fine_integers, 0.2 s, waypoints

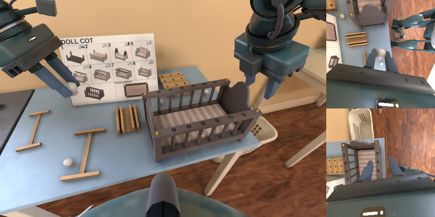R 395 -224 300, 17 -37 -91, -91 -41 0, 44. L 390 216 301, -3 -40 -92, -100 9 0, 25. Base. Head 0 45. Camera 110 0 512, 71 0 -71, 0 -100 0
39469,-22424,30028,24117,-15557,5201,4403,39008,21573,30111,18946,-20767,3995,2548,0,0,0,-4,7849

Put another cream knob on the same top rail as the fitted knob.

39549,-22468,29968,24119,-15561,5176,4403,39053,21509,30033,18886,-20867,4011,0,2782,-2977,0,141,7851
